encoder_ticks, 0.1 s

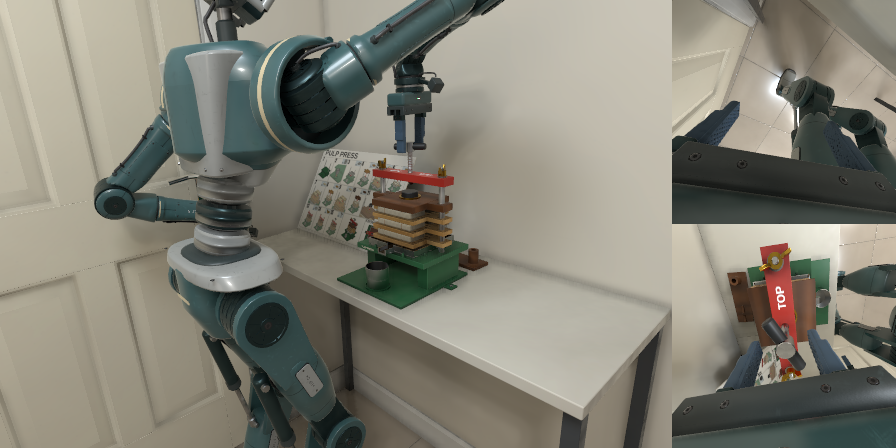R joints 126 31 -118 110 -63 74 152, 404 -116 1097, -1 -1 -100, -100 -10 1, 60. L joints -49 19 2 124 -159 76 -156, 119 270 716, -3 -11 -99, 29 -95 9, 110. Torso joints 453. Base. Camera -377 -803 1239, 59 75 -30, 77 -63 -7
3482,2406,701,3304,1330,2892,3774,60,1495,2265,2076,3461,244,2910,274,110,453,0,0,2048

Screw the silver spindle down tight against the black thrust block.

3471,2394,703,3270,1332,2899,3755,60,1495,2265,2076,3461,244,2910,274,110,453,0,0,2048
